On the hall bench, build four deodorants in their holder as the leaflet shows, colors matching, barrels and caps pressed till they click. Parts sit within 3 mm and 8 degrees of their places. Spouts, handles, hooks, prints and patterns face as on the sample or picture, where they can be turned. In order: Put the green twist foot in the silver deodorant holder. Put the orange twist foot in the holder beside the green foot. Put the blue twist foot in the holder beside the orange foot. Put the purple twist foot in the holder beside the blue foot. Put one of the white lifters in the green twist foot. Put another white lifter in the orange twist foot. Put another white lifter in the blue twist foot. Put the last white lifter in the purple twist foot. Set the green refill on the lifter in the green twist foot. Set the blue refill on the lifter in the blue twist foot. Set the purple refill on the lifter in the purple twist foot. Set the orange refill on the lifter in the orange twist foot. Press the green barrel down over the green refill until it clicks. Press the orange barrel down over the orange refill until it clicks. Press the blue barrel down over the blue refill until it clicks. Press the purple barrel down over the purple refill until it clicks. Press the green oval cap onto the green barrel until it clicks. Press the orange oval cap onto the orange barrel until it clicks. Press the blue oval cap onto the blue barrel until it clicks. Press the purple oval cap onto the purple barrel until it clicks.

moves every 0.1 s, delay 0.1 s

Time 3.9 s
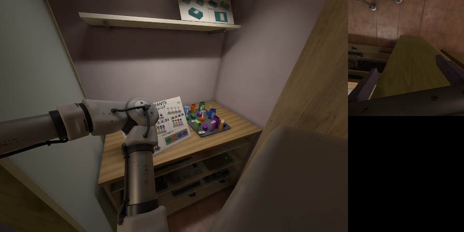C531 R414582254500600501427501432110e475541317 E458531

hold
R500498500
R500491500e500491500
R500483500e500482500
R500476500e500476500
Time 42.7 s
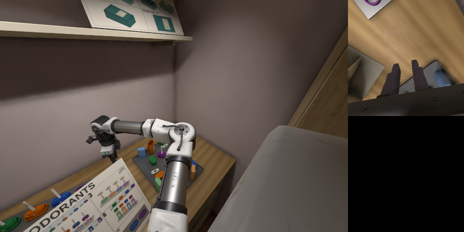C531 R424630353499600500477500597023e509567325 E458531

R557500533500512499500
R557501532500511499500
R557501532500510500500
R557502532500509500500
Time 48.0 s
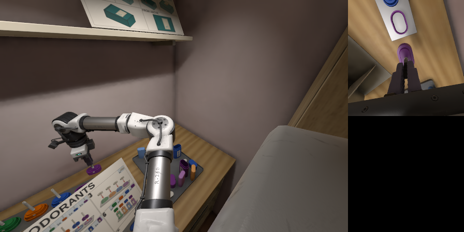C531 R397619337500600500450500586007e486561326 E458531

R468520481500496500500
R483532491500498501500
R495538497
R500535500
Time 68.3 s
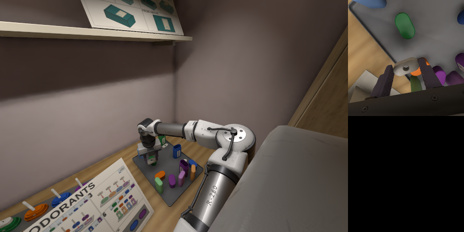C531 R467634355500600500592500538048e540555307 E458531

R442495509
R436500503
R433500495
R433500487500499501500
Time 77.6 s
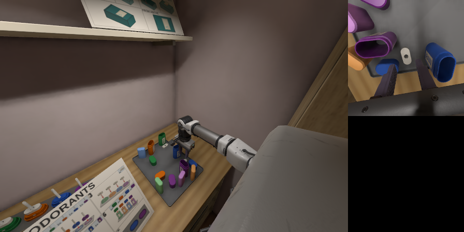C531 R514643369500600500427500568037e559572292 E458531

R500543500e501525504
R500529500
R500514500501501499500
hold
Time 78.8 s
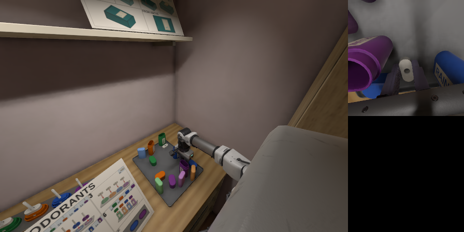C531 R514659369500600500427500569023e559583293 E458531

R500487500
R500472500
R500454500
R498443500
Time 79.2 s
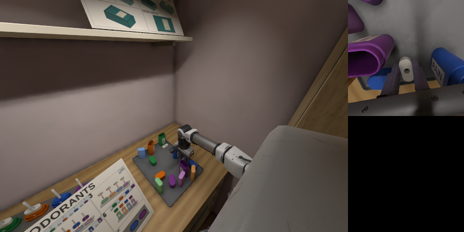C531 R514651369500600500427500569023e559580293 E458531

R491446500
R480457500500501500500
R461474500
R445488500500501500500
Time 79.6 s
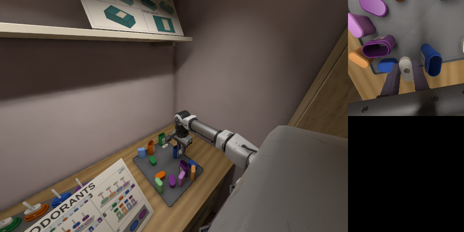C531 R509631369500600500428500570023e558569293 E458531

R436497498500502500500
R433499497
R433500494500502501500
R433500492500503501500
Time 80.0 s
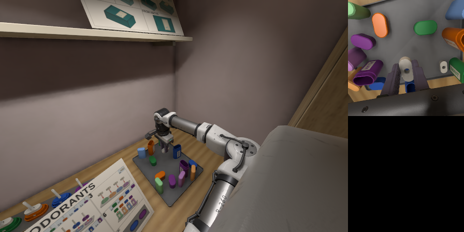C531 R482629368501600500430500571023e548566304 E458531

R433501490500503501500
R433500488500502500500
R434500486500503500500
R435500484500503501500
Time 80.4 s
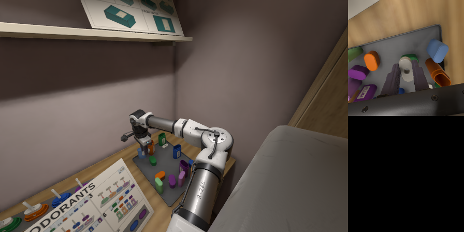C531 R454629364501600500432500574023e532565315 E458531

R436500481500503501500
R437499478500503500500
R437499475500503500500
R438500474
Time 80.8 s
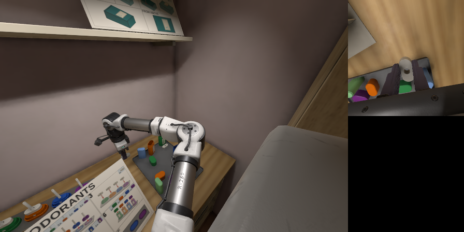C531 R428629355501600500436500577023e514564323 E458531

R439501472500502501500
R440500469500503501500
R442500467500503500500
R443500465500502500500
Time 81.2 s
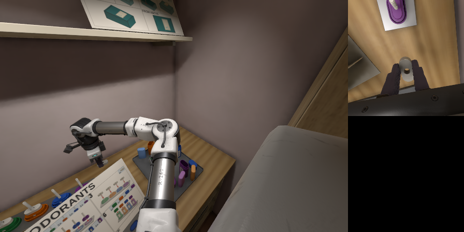C531 R402629343500600500439500579023e493564327 E458531

R444500463500502501500
R445501461500502501500
R447502460500502500500
R450502461500502500500
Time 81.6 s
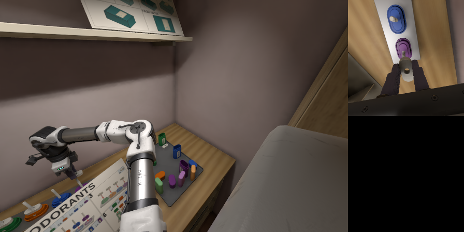C531 R379630328500600500441500581023e471565325 E458531

R460502468
R472501477
R485500488
hold
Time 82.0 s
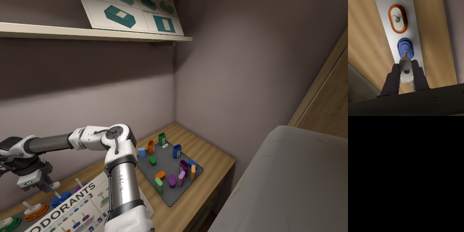C531 R364630316500600500443500582023e454566321 E458531

hold
hold
Re501496499
Re499483495
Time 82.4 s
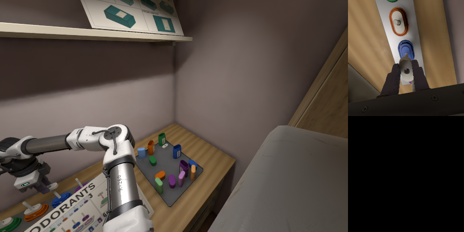C531 R364630315500600500443500582023e453566320 E458531

Re498475492
Re497473491
Re497477491
hold
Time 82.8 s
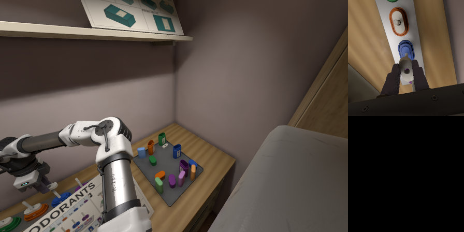C531 R364630315500600500443500582023e452557317 E458531

hold
R499499500
hold
hold
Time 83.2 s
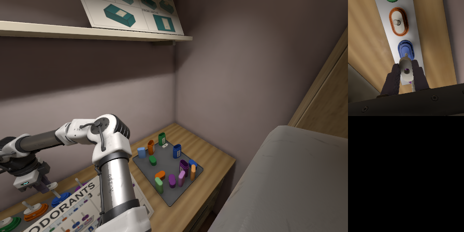C531 R364630315500600500443501582023e452554316 E458531

R501503500
R502507499501501500500
R501510499
R500512500
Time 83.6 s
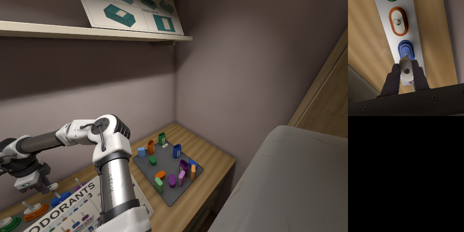C531 R364631315500600500443500582023e452554316 E458531

R500519500
R500526500
R500531500
R500531500
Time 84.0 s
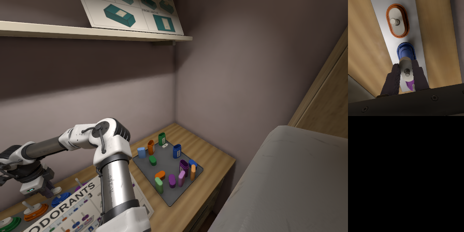C531 R364640315500600500443500582023e451558317 E458531

R500525500
R500517500
R500509500
hold
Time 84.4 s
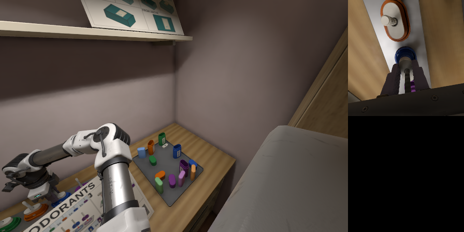C531 R364649315500600500443500582023e449563318 E458531

hold
R500502500500500500533
hold
hold
hold
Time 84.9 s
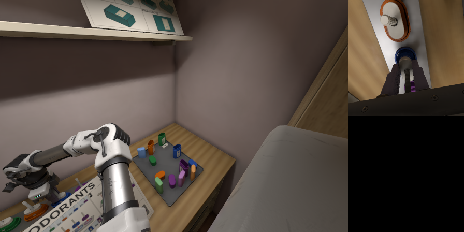C531 R364650315500600500443500582030e449563318 E458531

R500500500
hold
R500492500
R500481500
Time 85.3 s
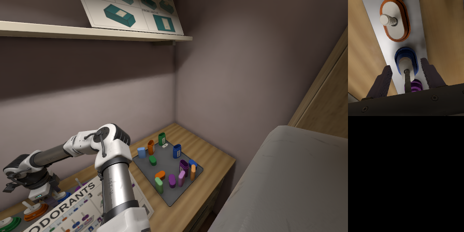C531 R364650315500600500443500582056e449564318 E458531

R500468500
R501460501
R509462507500501500500
R521473516499504500500
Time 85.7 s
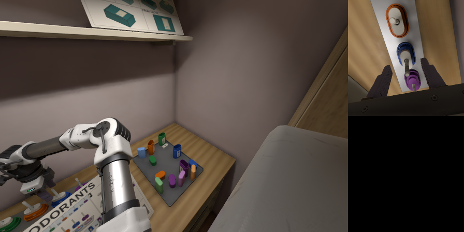C531 R364636316500600501443499582056e451558317 E458531

R534485526499508500500e536495512
R544494534500511500500e544499514
R550499539500514500500
R551500540500516500500
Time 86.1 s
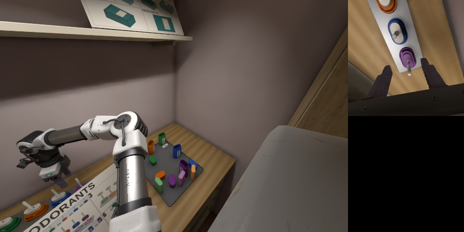C531 R379631327500600500454499589056e465554321 E458531

R552500540500517500500e548507509
R552501540500518499500e547510507
R551501540499519500500
R551500540500520500500
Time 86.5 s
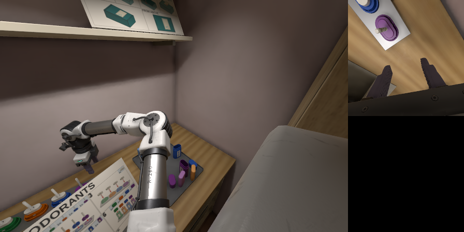C531 R401631344500600500478500598056e485556324 E458531

R552500540500520500500
R552500540500521499500
R551500540500521499500
R551500540500521500500
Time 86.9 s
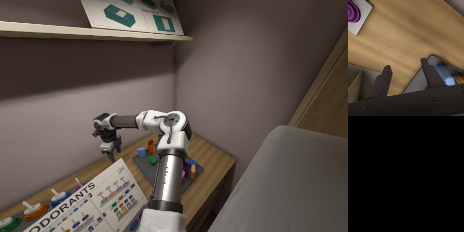C531 R422631360500600500508500600056e501555323 E458531

R551500539500521500500
R552500539500520500500
R551500539500519500500
R551500540500519500500
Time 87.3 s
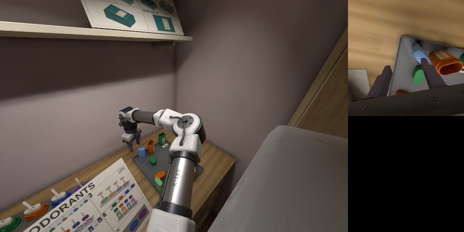C531 R444631377500600500536501593056e512556321 E458531

R551501540501518499500
R552503539501516499500
R551505538500514500500
R550506538500513500500
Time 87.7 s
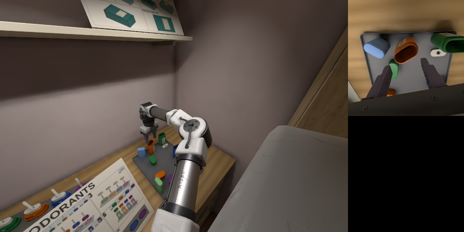C531 R465631393500600500558500581056e517559321 E458531

R543506534500510500500
R533505526501506499500
R520504516
hold
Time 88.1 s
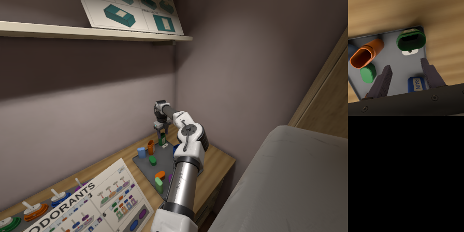C531 R482634406500600500568500573056e515566322 E458531

R502500501500500500500
hold
R500500500
R499506500
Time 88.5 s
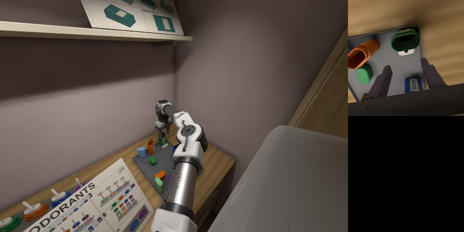C531 R483634407500600500568500573056e515567323 E458531

R500515500
R501527500
R501539500
R500543500
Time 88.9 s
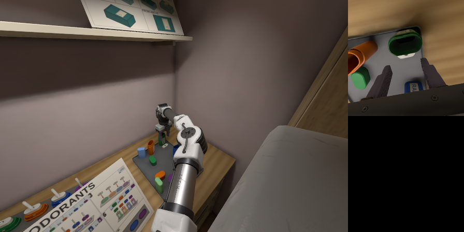C531 R483642407500600500568500573056e515569323 E458531

R500539500
R500530500
R500522500
R499513500
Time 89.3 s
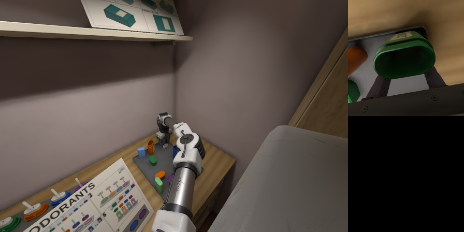C531 R483657406500600500568500573056e515578324 E458531

R500505500
hold
hold
R500500500
R500500500500500500489
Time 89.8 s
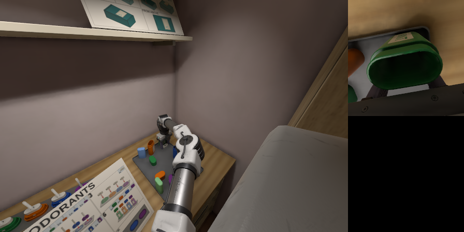C531 R483659406500600500568500573056e514580325 E458531

hold
hold
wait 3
R500498500
R500486500
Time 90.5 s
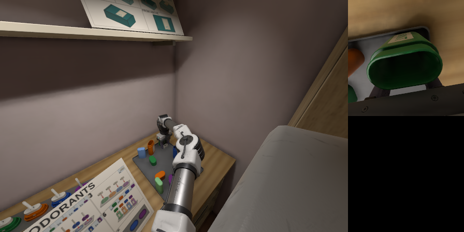C531 R483659406500600500568500573049e514580325 E458531

R500471500
R500452500
R498442499
R491445494
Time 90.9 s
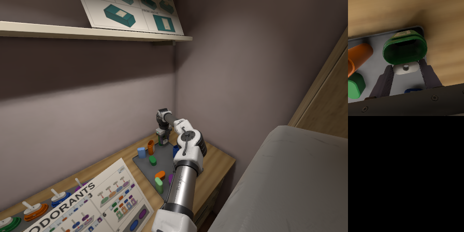C531 R483645406500600500568500573049e515574324 E458531

R482459486500501500500
R467476474500502500500e504473493
R455490465499503500500
R447498459499503500500
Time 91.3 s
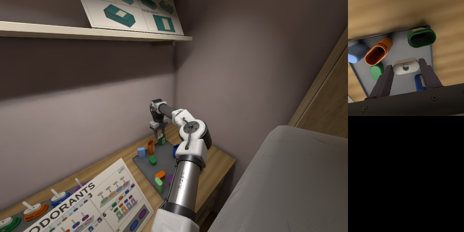C531 R473630399500600501570499572049e517562321 E458531

R445500458500503501500
R445500458500503501500
R445500457499504501500
R444500457499504500500e485499504
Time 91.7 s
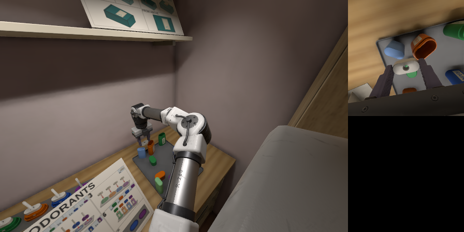C531 R451629381500600501573500568049e515555320 E458531

R445500458500504500500e482502506
R445500458500504500500
R446500457499504500500e473503507
R445500457499504501500e471508508
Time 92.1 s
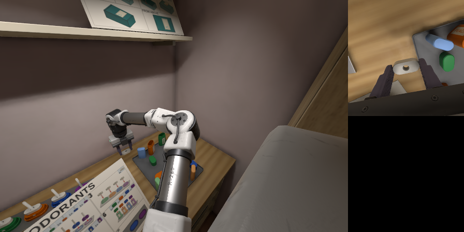C531 R428629363500600500577499564049e507554322 E458531

R445501458500504501500e467507507
R445500458500503500500e461500504
R446501457500503500500
R446502458500503500500
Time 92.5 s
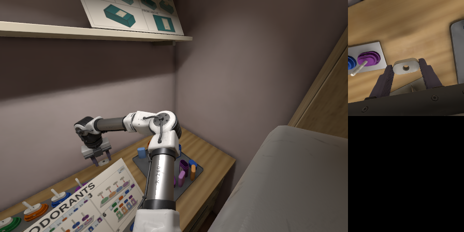C531 R405630346500600500580500560049e493555324 E458531

R448502460500503501500
R457501467
R470501476
R485501487
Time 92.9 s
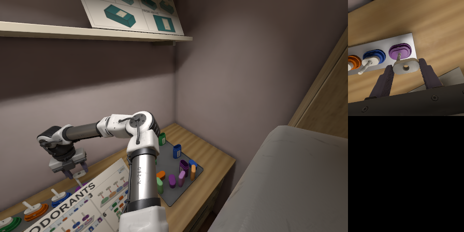C531 R386630331500600500582500557049e475555323 E458531

R495500496
hold
hold
R501503500
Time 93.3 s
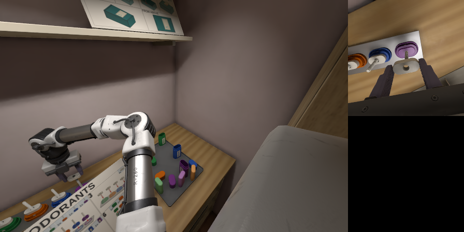C531 R383630329500600500582500557049e471556323 E458531

R501507500
R501510501
R501512500
R500518500
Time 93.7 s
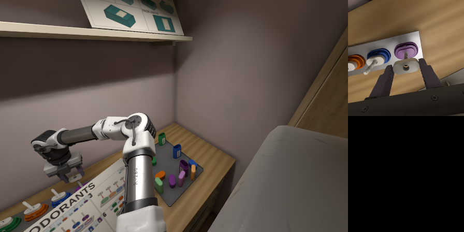C531 R383633329500600500582500557049e471557323 E458531

R500525500
R500530501
R500532500
R500526500
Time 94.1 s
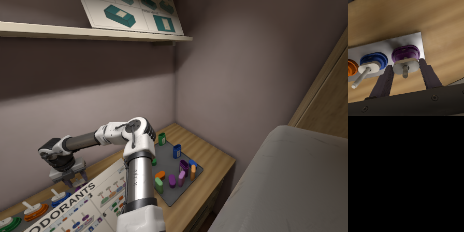C531 R383644329500600500582500557049e470561324 E458531

R500518499
R500508500
R500503500
hold
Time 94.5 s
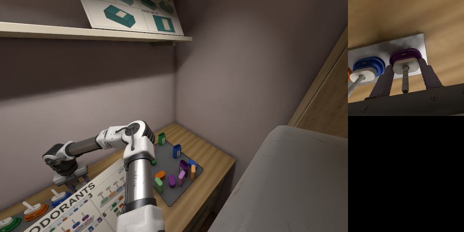C531 R383650329500600501582500557049e469565325 E458531

hold
R500503500499500500510
R500503500500500500508
hold
hold
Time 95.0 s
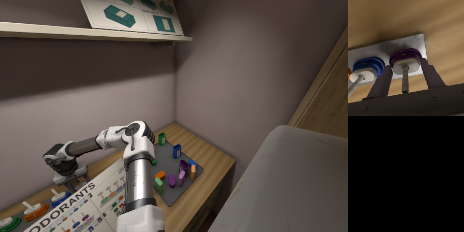C531 R383650329500600501582500557059e469565325 E458531

R500492500
R500478500
R501466500
R501458501
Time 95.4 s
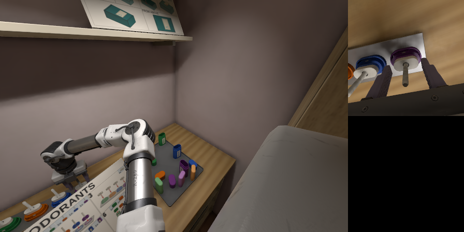C531 R383645329500600501582500557057e470564325 E458531

R510461508
R524473520499499500500
R538486532
R548495538500498499500
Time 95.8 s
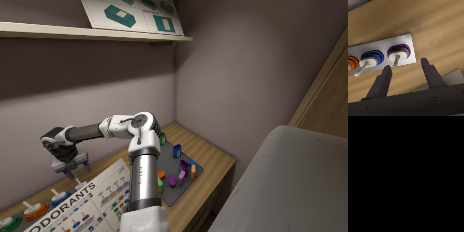C531 R390632334500600500582500558057e476556324 E458531

R554499539500498499500
R558500537500498500500
R561500533500497500500
R563500528500497500500
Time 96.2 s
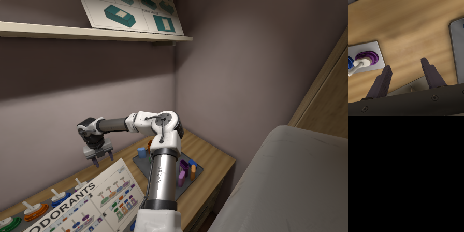C531 R413631350500600500580500560057e495555324 E458531

R565500520500497499500
R567501512500498499500
R567501501500498500500
R566501490500497500500e559507475
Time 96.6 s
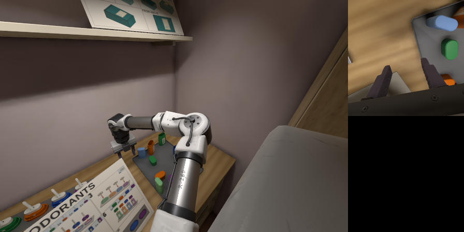C531 R440631357500600500577500563057e516554319 E458531

R563501478e560511470
R559503468500498499500
R554506460500498499500
R548511454499498500500
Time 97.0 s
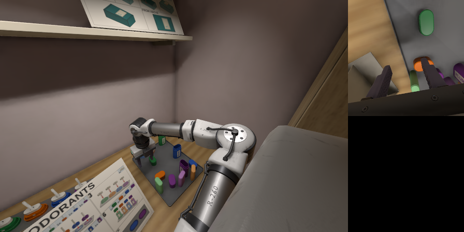C531 R465631346500600501575499566057e541556306 E458531

R539512457
R528510466499499500500
R517506478
R507503490
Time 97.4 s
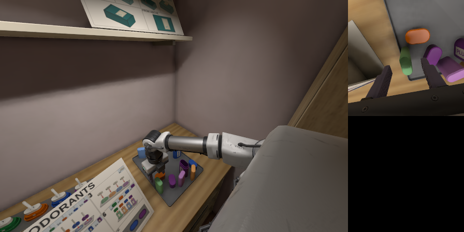C531 R480636330500600500574500568057e556555290 E458531

hold
hold
hold
R499514500500500500481
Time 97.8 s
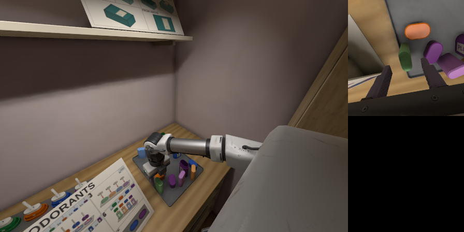C531 R481636329500600500574500568057e558555288 E458531

R498528501
R498531500
R500524500
R501514500
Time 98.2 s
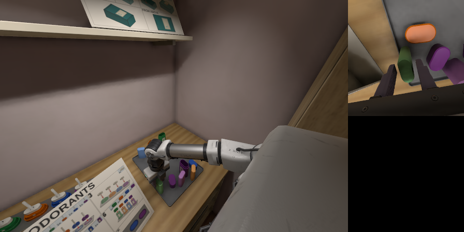C531 R481646329500600500574500568038e557559290 E458531

R500505500
hold
hold
R500500500500501499483
hold
